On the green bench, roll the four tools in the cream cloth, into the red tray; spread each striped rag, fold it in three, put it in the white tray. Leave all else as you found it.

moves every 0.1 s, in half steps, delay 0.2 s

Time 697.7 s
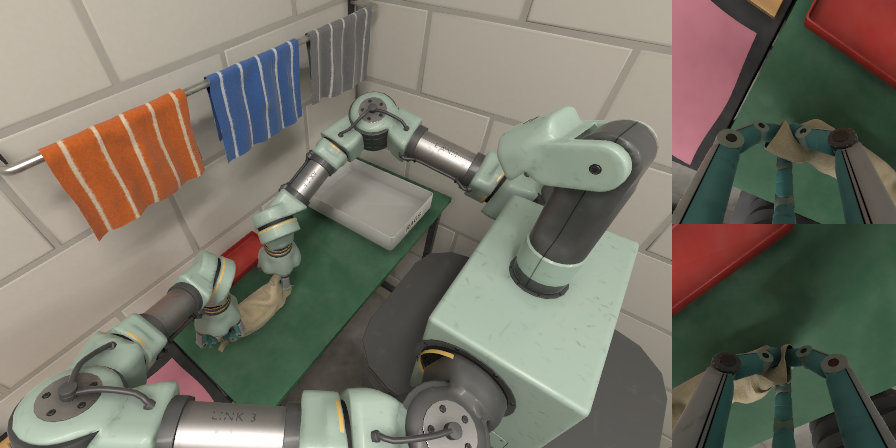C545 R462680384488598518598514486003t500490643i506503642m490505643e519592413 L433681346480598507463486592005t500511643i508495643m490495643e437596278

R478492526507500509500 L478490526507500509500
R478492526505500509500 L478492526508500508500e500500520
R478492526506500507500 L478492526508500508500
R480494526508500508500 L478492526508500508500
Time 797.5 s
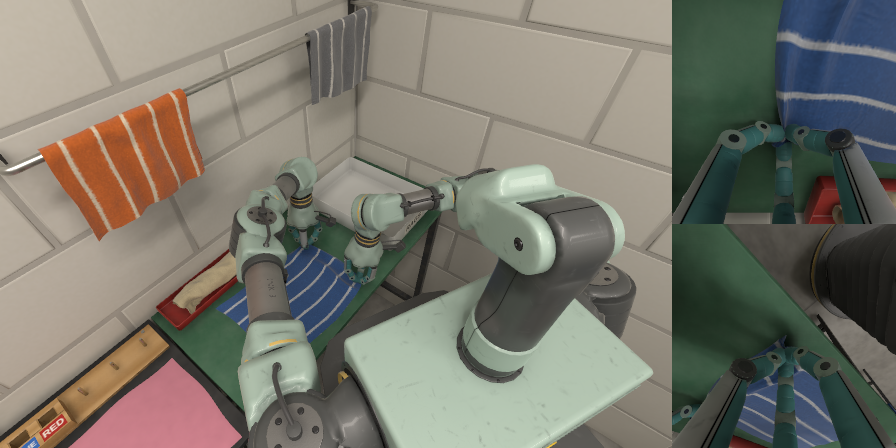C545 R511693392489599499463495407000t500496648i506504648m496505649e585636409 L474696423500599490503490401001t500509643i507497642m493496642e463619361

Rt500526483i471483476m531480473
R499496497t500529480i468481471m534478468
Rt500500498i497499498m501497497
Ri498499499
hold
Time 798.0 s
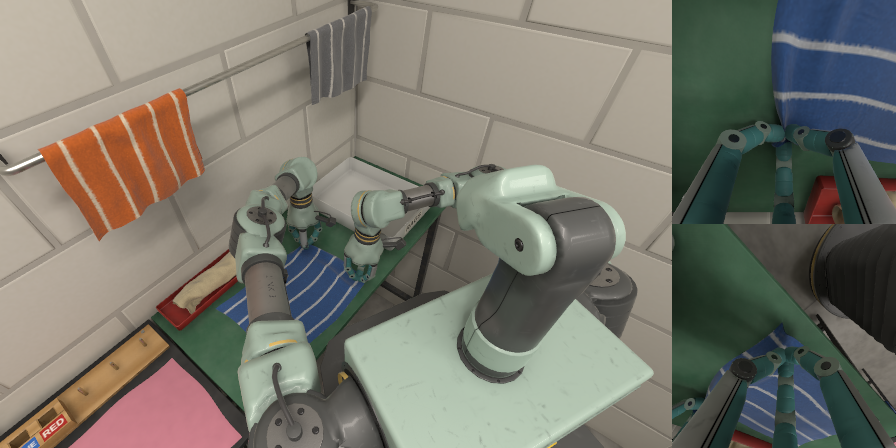C545 R511691392489599499463495407000t500496648i506504648m496505649e585634409 L474696423500599490503490401001t500509643i507497642m493496642e463619361

Rt500514492i483490489m516489488
Rt500520488i476487482m523485482
Rt500515491i481490487m518489487
Rt500508496i490495494m510494494
Rt500503498i494498497m505497497
Ri494498497m505496497
hold
R501498498500502500500t500503498i495498497m504496497
R501498498501508498500t500493500i504503499m495502499
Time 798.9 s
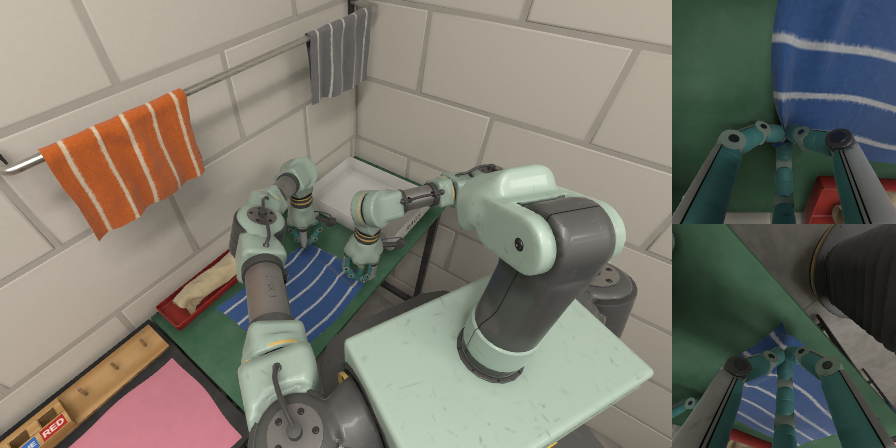C545 R511691392489599499463495407000t500493647i507504648m494505648e585634409 L474696423500599490503490401001t500509643i507497642m493496642e463619361

R501498498501514498500t500479500i517511500m482510500
R501498498501522498500t500473499i524515499m475514499
R501498498499530497500t500477499
R503498499500538496500t500488499
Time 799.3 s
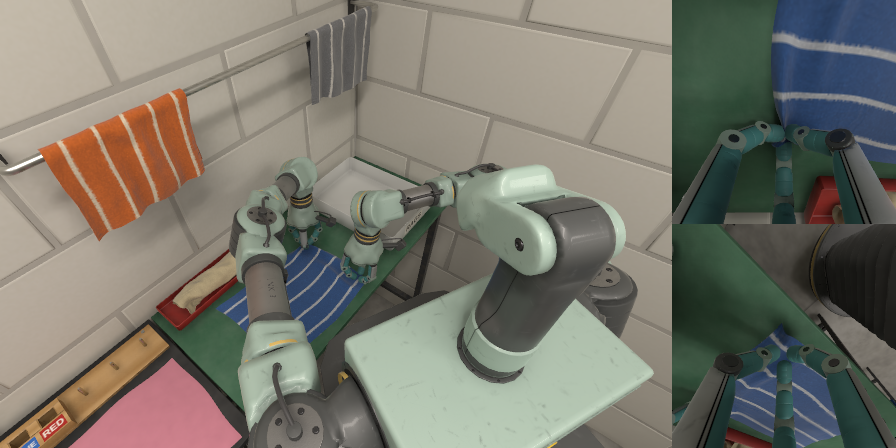C545 R511691392490600500457496410029t500476647i518511647m482511647e585633409 L474696423500599490503490401001t500509643i507497642m493496642e463619361

R503498499498542495500i505503500m495503500
R503498499498542495500
R503498499498542495500
R503498499500542496500t500501500i500499500m500499500
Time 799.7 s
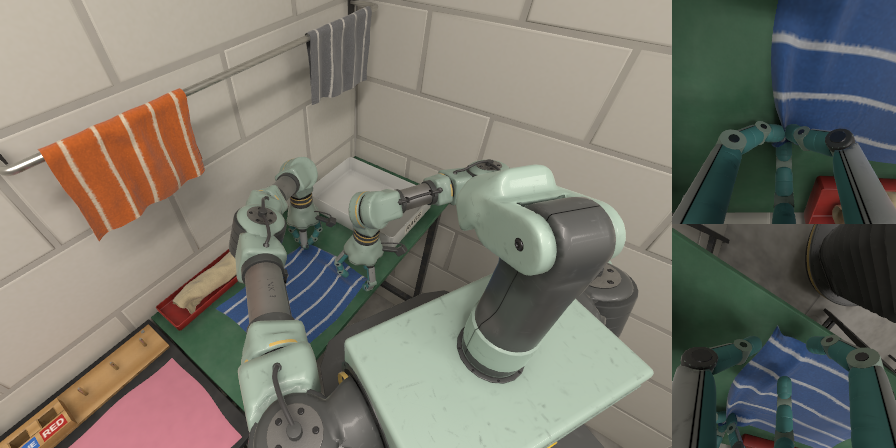C545 R511691392493600501437496423056t500464646i531519647m469518647e583631410 L474696423500599490503490401001t500509643i507497642m493496642e463619361

R503498499500544496500
R503498499500544496500e489494500
R501498498498544495500
R501500498498542495500
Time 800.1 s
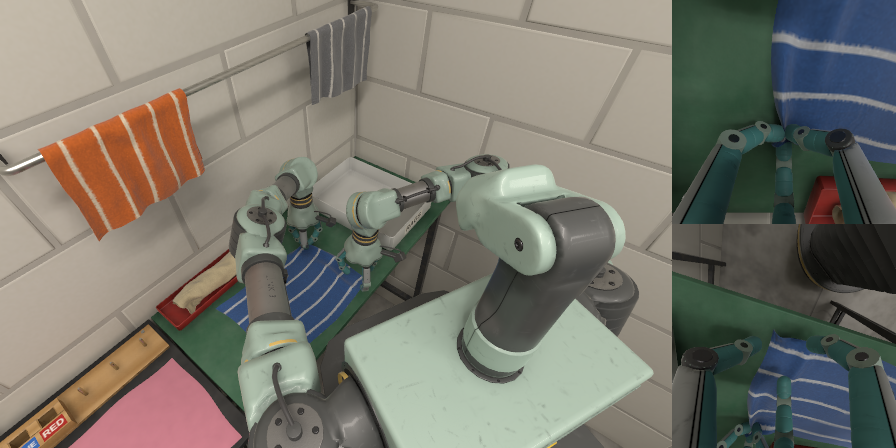C545 R512692392496600502419498441055t500465646i531518647m469518647e582628410 L474696423500599490503490401001t500509643i507497642m493496642e463619361

R503500499498542495500
R502498501500542496500
R502498501500542496500
R503498499500540496500
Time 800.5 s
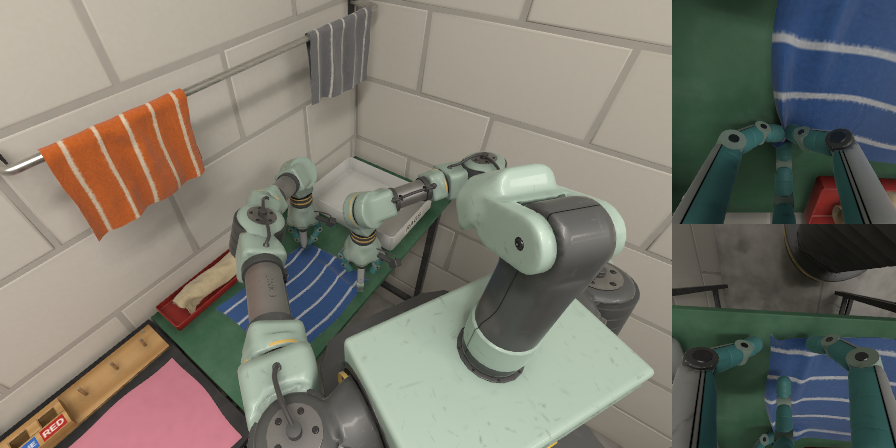C545 R512692392499600501407500464055t500465646i531518647m469518647e580626410 L474696423500599490503490401001t500509643i507497642m493496642e463619361

R503498499500536496500
R501498498499528497500
R501498498499520497500
hold
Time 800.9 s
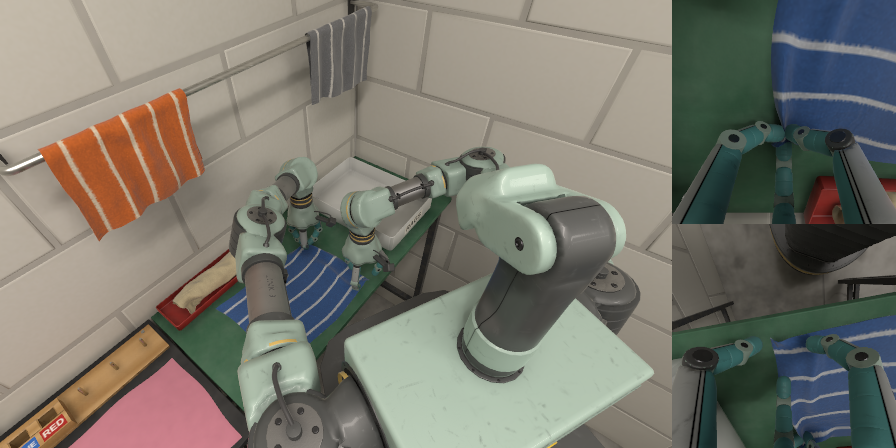C545 R513692393502600501401502485055t500465646i531518647m469518647e579623411 L474696423500599490503490401001t500509643i507497642m493496642e463619361

hold
hold
R501504498
R501510498
R501518498
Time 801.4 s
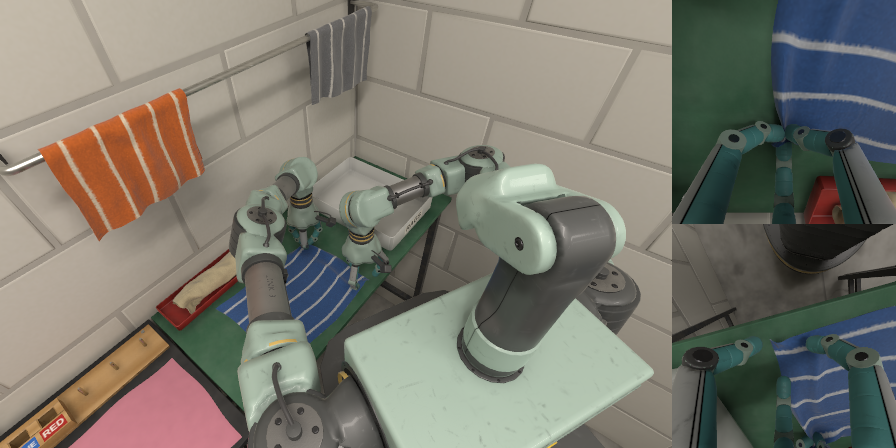C545 R513692393503600500401503490055t500465646i531518647m469518647e578623411 L474696423500599490503490401001t500509643i507497642m493496642e463619361

R499518497502500501500
hold
R500504496
hold
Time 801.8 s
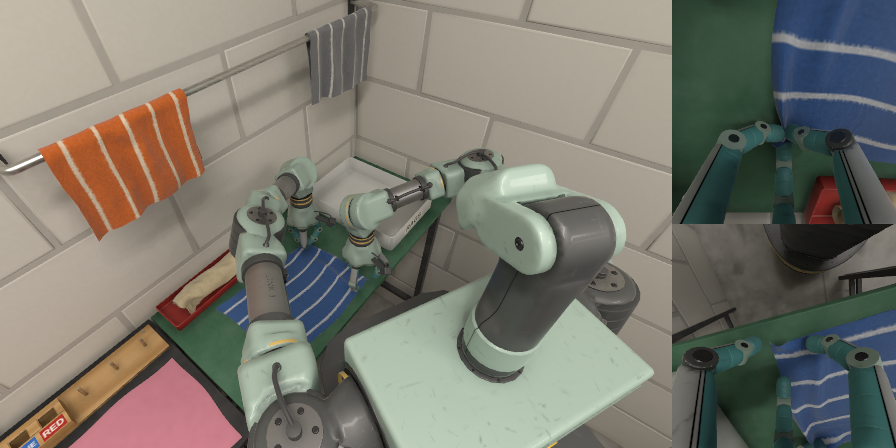C545 R513695393503600500401503490055t500465646i531518647m469518647e578625410 L474696423500599490503490401001t500509643i507497642m493496642e463619361

hold
hold
hold
R501500498
R501502498
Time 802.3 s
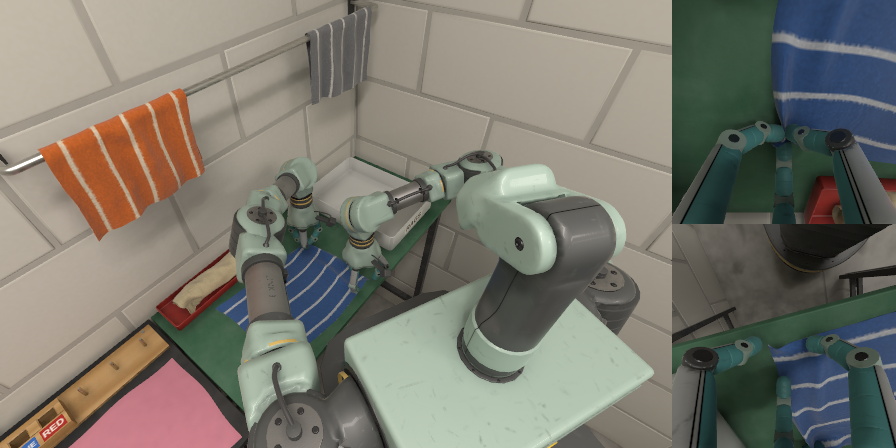C545 R513696393503600501401503490055t500465646i531518647m469518647e578625410 L474696423500599490503490401001t500509643i507497642m493496642e463619361

R501504498
R501504498
R501504498i499500500m501500500
hold
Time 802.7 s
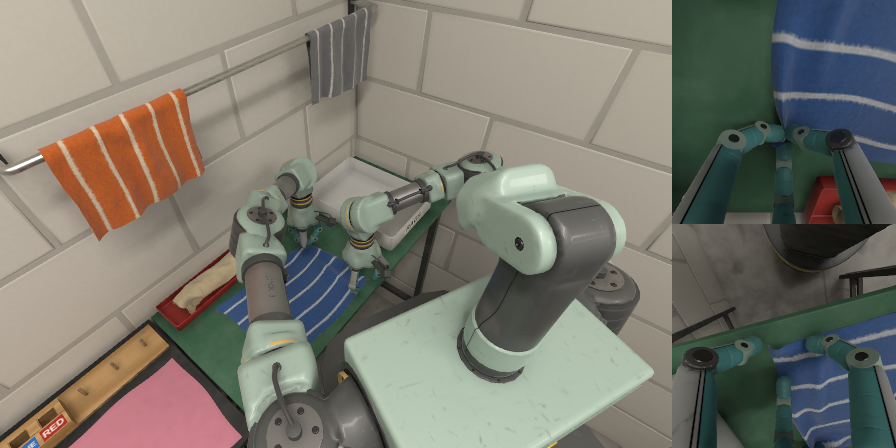C545 R513696393502600501401502490055t500465646i531518646m469517647e578626410 L474696423500599490503490401001t500509643i507497642m493496642e463619361

R501504498
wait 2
Rt500504501i496498501m505498500
Rt500504500
Rt500505500
Rt500505500i496498500m504498500
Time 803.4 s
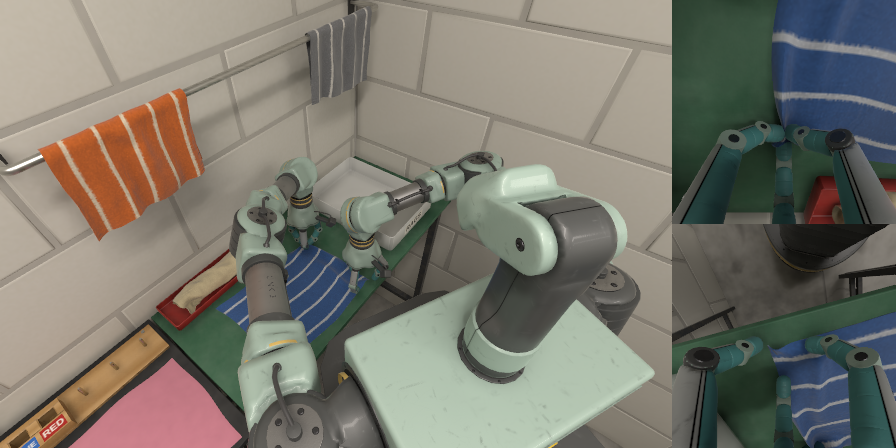C545 R513696393502600501401502490049t500468647i528516646m472516647e579626410 L474696423500599490503490401001t500509643i507497642m493496642e463619361

Rt500505500i496498500m504497500
Rt500505500i496498500m504497500
Rt500505500i496498500m505497500
Rt500505500i496498500
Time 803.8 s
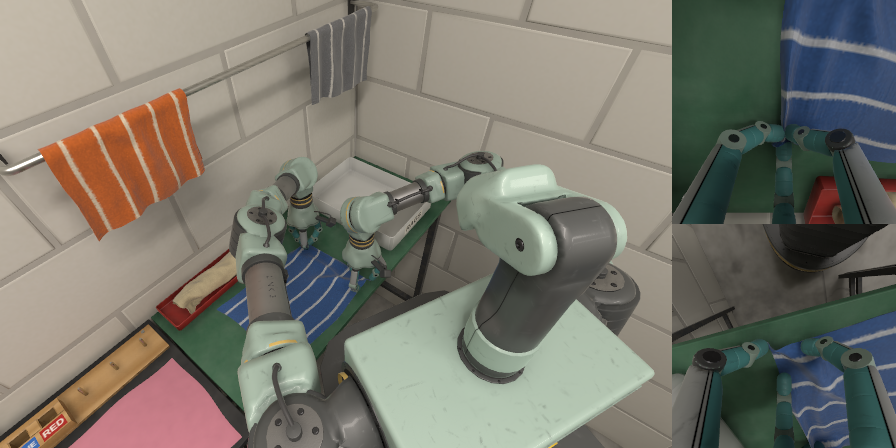C545 R513696393502600501401502490040t500473647i524514646m475515647e579626410 L474696423500599490503490401001t500509643i507497642m493496642e463619361

Rt500505500m505497500
Rt500505500i497498501m500499500
Rt500505500i497498500
Rt500505500i496498500
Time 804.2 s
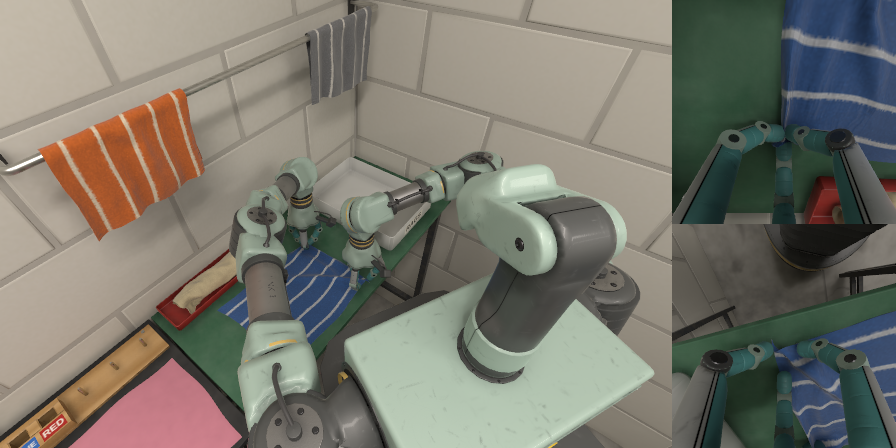C545 R513696393502600501401502490032t500479647i521512646m476514647e579626410 L474696423500599490503490401001t500509643i507497642m493496642e463619361

Rt500505500i496498500
Rt500505500i496498500
Rt500505500i497498500
Rt500505500i497498500
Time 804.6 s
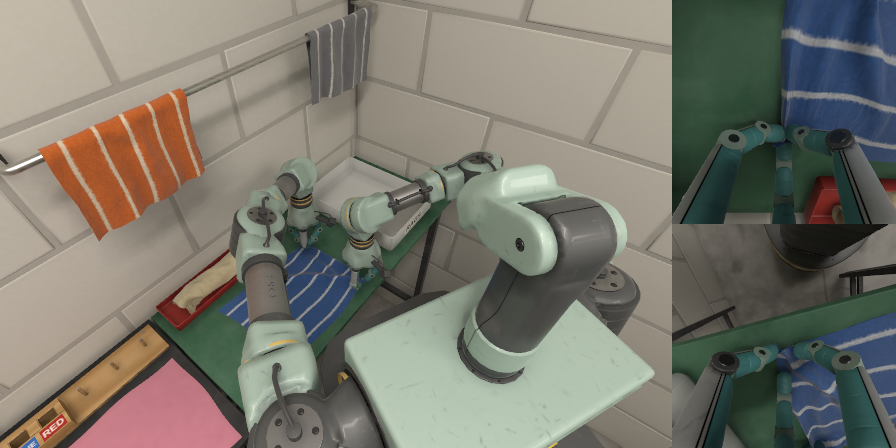C545 R513696393502600501401502490026t500485647i516510646m475515647e578626410 L474696423500599490503490401001t500509643i507497642m493496642e463619361

Rt500505500i497498501
Rt500505500i497498501
Rt500505500i496498500
Rt500505500i496497500
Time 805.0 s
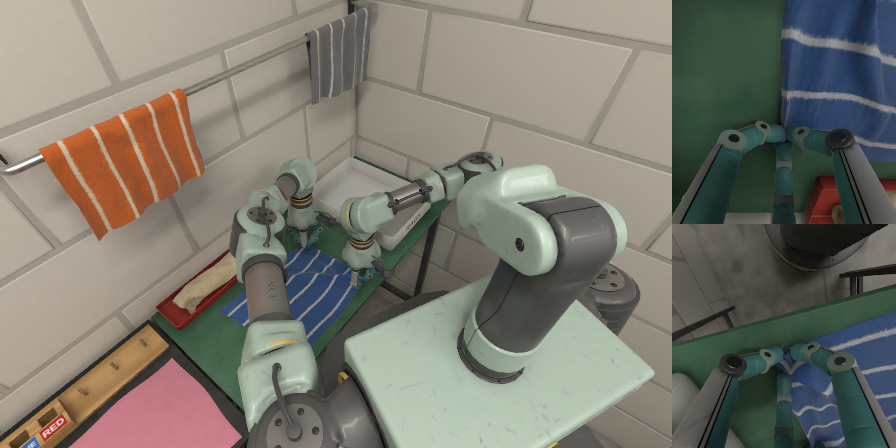C545 R513696393502600501401502490019t500491647i513508647m475515647e578626410 L474696423500599490503490401001t500509643i507497642m493496642e463619361

Rt500506500i496497500
Rt500507499i496497500
Rt500508496i492494496m509494497
Rt500521486i477485483m526485487
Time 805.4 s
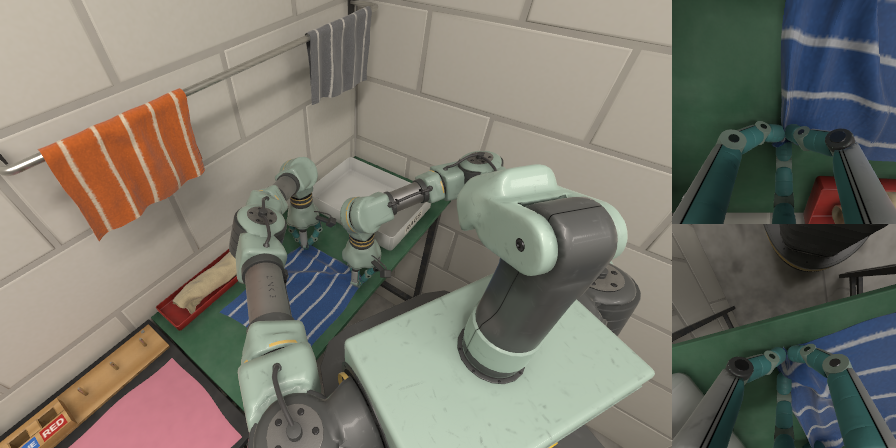C545 R513696393502600501401502490015t500495649i510507647m475514647e578626410 L474696423500599490503490401001t500509643i507497642m493496642e463619361

Rt500531476i465478468m538479474
Rt500532474i463476464m536480473
Rm530484477
Rt500530476i465475465
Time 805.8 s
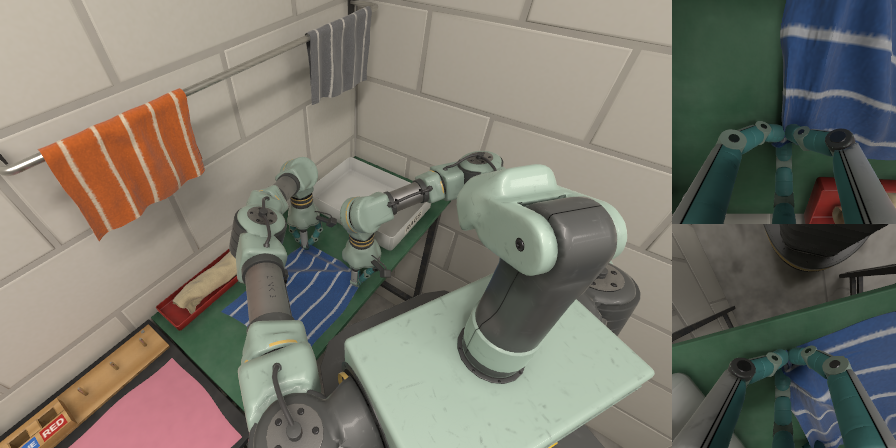C545 R513696393502600501401502490004t500498646i508510646m485507643e578626410 L475696423501599489503489401000t500509643i507497642m493496642e463620361

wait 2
R502498494 L495492496
R502494496 L495488496
R500486496 L495482496
R500480496 L495478496
R500474496 L497474497
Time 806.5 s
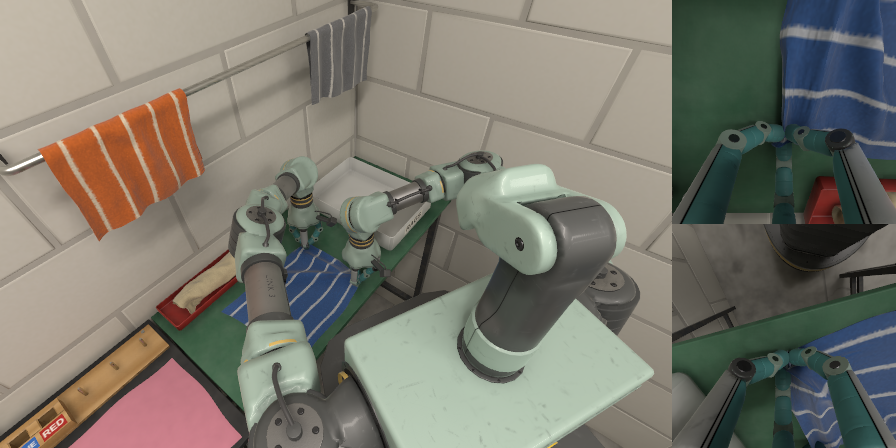C545 R513696393502600501401502490004t500498646i508510646m486507643e578626410 L474695423501599489503489401000t500509643i507497642m493496642e462619361

R499474497 L497474497
R499476497 L497478497
R499482497 L495482496
R499488497
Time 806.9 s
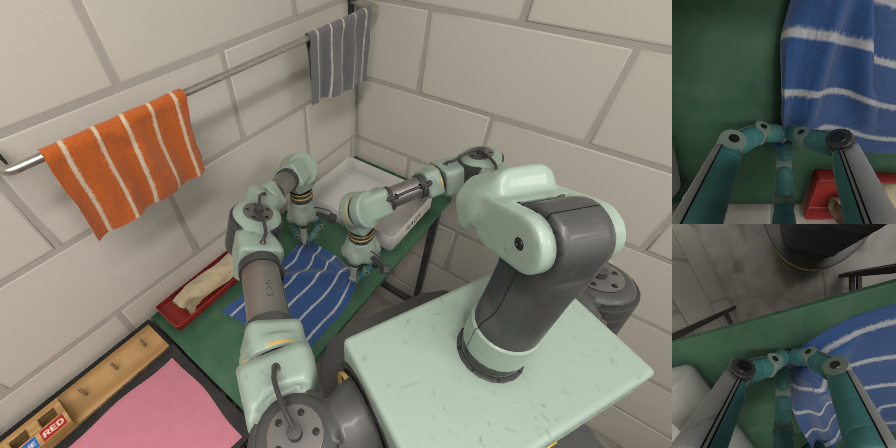C545 R512692393502600501401503490004t500498646i508510646m486507643e578622411 L474692423500599490503490401000t500509643i507497642m493496642e461616361

hold
hold
R502496496
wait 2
R499492493 L496490494503500499500
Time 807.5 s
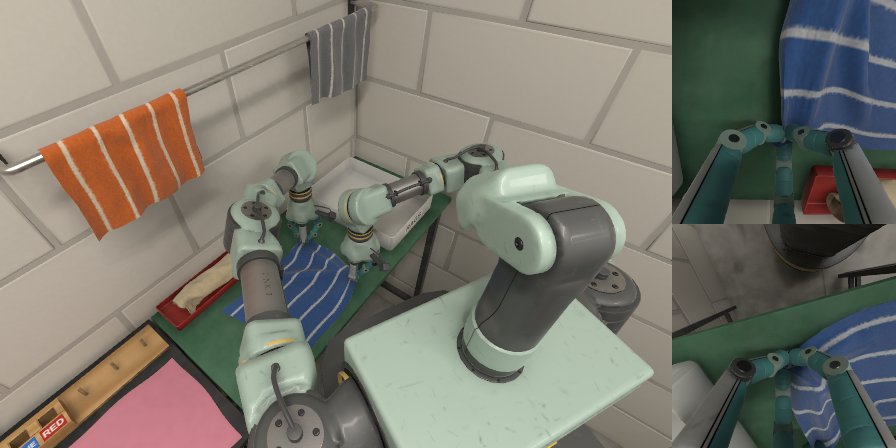C545 R512691394502600501401503490004t500498646i508510646m486507643e578621411 L474691423500599489503489401000t500509643i507497642m493496642e461616361

R497488492503500499500 L491486490
R492480488504500495500 L487480484506500496500
R487476484508500492500 L483476478509500495500
R483472480509500493500 L479472472509500493500
R480472474510500491500 L476470468510500491500
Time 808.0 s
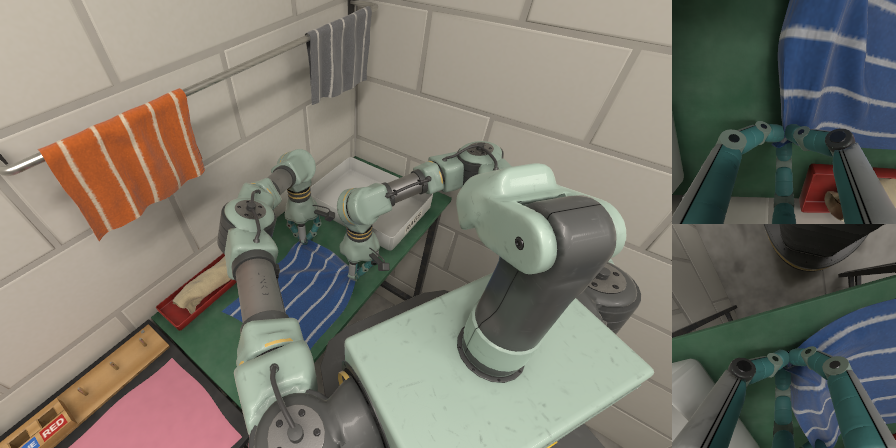C545 R511689393504600502401504490004t500498646i508510646m486507643e575618411 L473689422502600491503491400000t500509643i507497642m493496642e455613359

R479474472510500491500 L477472467510500491500
R480476470512500492500 L475476466512500492500
R476478468512500492500 L475478466513500490500
R475480466513500490500 L474480465513500490500
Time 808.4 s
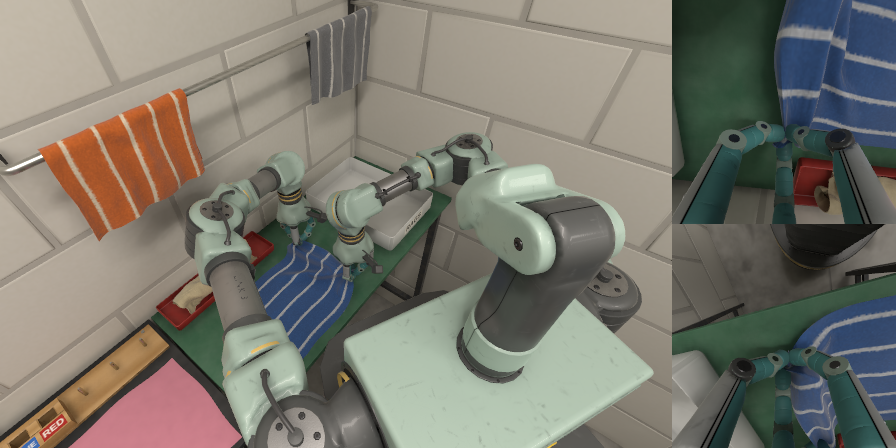C545 R508685389509599508401510491004t500498646i508510646m486507643e566612409 L470685417506600497502497400000t500509643i507497642m493496642e443608353

R474484463513500490500 L472482462513500490500
R474486463513500490500 L472484462513500490500
R474492463512500492500e434484470 L472490462513500490500
R474494463512500492500e435490468 L474494463513500490500e450504455
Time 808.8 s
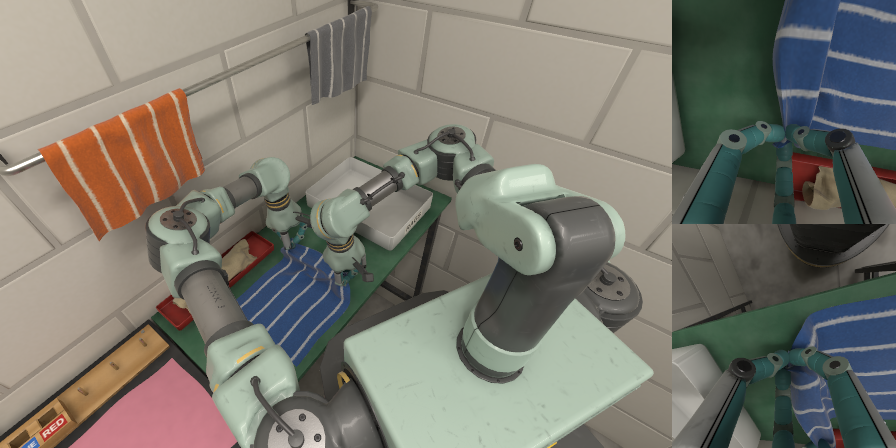C545 R503682383515597517402516492004t500498646i508510646m486507643e554606405 L465682411513599506503506400000t500509643i507497642m493496642e431606344

R476502464510500491500 L476502464512500492500
R476504464511500489500 L476504464512500492500
R476512464513500490500 L476512464510500491500
R476516464513500490500 L475516466511500489500
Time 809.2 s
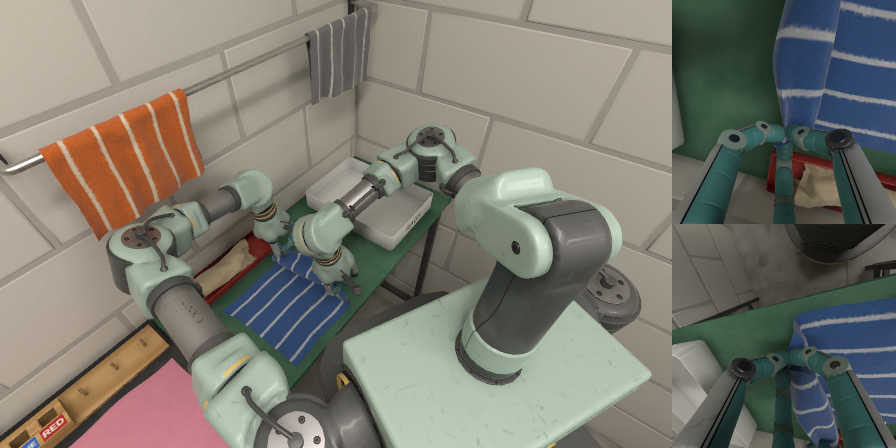C545 R498682377520595523403522493004t500499646i508510646m486507643e543603399 L460682405518598513503513401000t500509643i507497642m493496642e422607335

R477518467512500492500 L476516468511500489500
R480518470509500493500 L478520469510500491500
R484522471509500495500 L482522471509500495500
R485524474507500494500 L485524474509500495500
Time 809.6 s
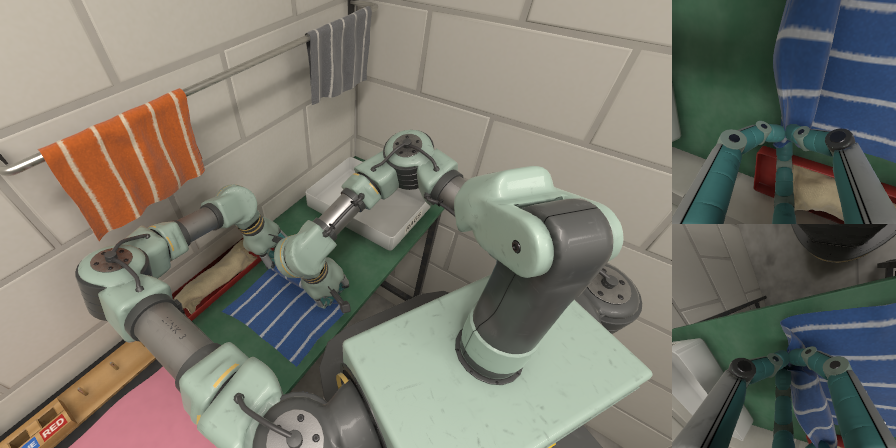C545 R494685372525592529404528495004t500499646i508510646m486507643e532603392 L456685400523596519504518402000t500509644i507497642m493496642e414611326

R487526475506498496500 L486526477
R487526479506500496500 L487526479506500496500
R490522483 L490522483
R494518489503500497500 L494516489503500497500
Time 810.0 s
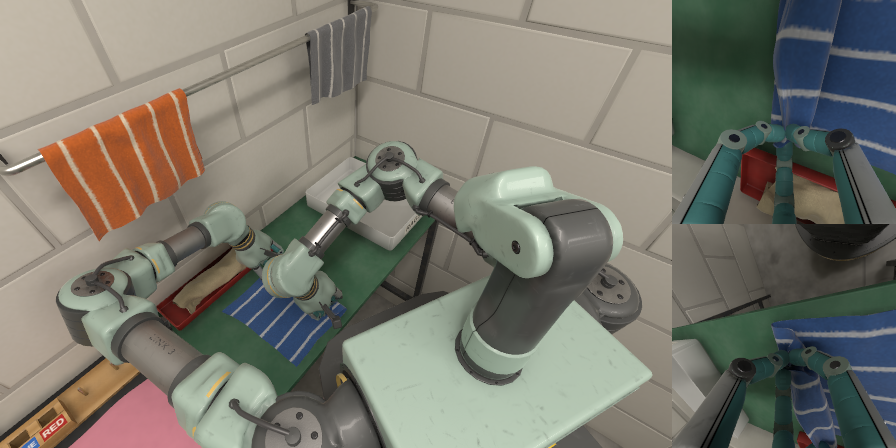C545 R491689368528590533405531496004t500499646i508510646m486507643e525606386 L453689396526594523505522403000t500509644i506497642m493497642e411615320

R499510493 L499510493
hold
hold
L503496499
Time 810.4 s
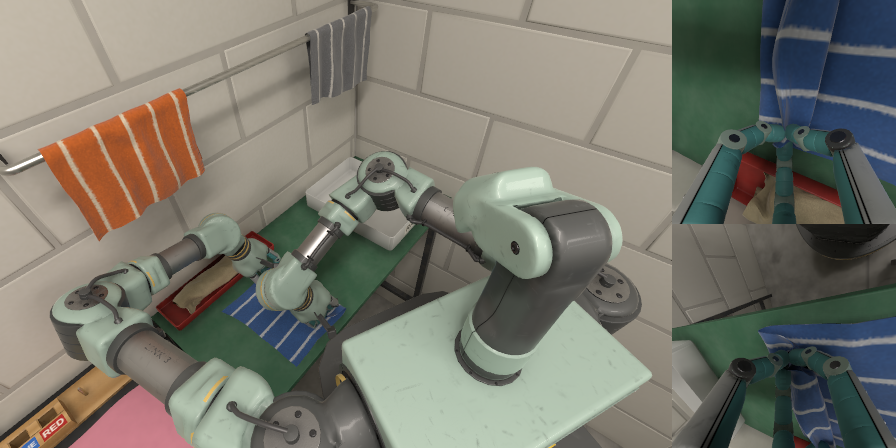C545 R490692367530589535406533496004t500499646i508510646m486507643e523608384 L452692394528593524505524403000t500509644i506497642m493497642e410618318

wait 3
R505498498
L504496502
hold
R504496500
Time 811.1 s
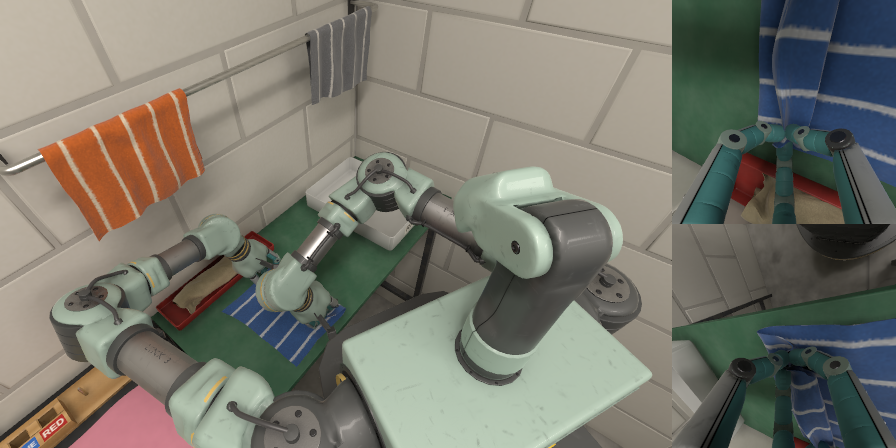C545 R490692367530589535406533496004t500499646i508510646m486507643e523608384 L452692394528593524505524403000t500509644i506497642m493497642e410618318

hold
hold
hold
R504494500503500499500 L504494502505500498500
R506492502505500498500 L506492502509500495500
